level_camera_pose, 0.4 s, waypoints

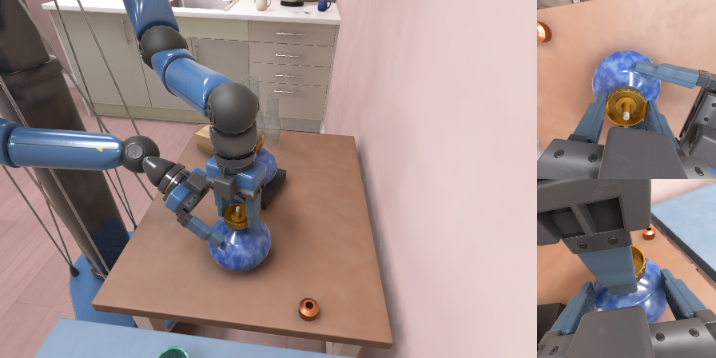R -69 461 423, 80 50 -33, -38 -1 -93, 94. L -49 428 414, 0 100 0, -91 0 42, 55. Base. Camera 552, 1 63 77, 100 -2 0
R483615356580550467462499407094 L488607354500600500409500542055 B500500500

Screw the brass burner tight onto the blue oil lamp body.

R483615355579552468462501407094 L488607354499600500410500544073
